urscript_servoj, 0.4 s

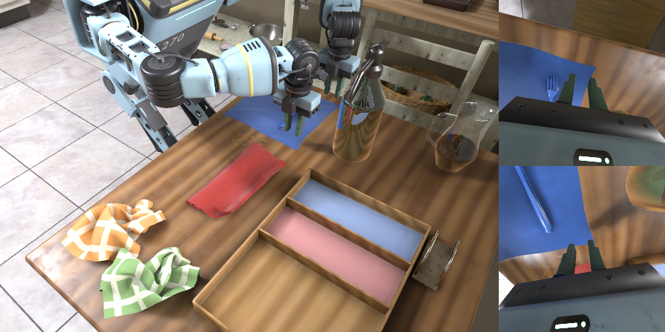R joints 123 19 -86 75 87 -93 -34, 607 -97 812, 0 -1 -100, 100 0 0, 24. L joints 128 23 -94 77 -87 88 -35, 606 123 813, 0 0 -100, 100 0 0, 25. Torso joints 279. Base. Camera 990 -780 1446, -43 56 -71, 79 61 0
servoj([2.1445, 0.3314, -1.4939, 1.3031, 1.5192, -1.6298, -0.6011]) # right
rq_move(200) # right
servoj([2.2362, 0.4003, -1.6410, 1.3507, -1.5099, 1.5403, -0.6195]) # left
rq_move(198) # left
set_torso([0.279])
set_base([0.000, 0.000, 0.0000])

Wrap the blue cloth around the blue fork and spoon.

servoj([2.1337, 0.3303, -1.4968, 1.2979, 1.5087, -1.6186, -0.6045]) # right
servoj([2.2251, 0.3971, -1.6454, 1.3442, -1.5190, 1.5289, -0.6226]) # left
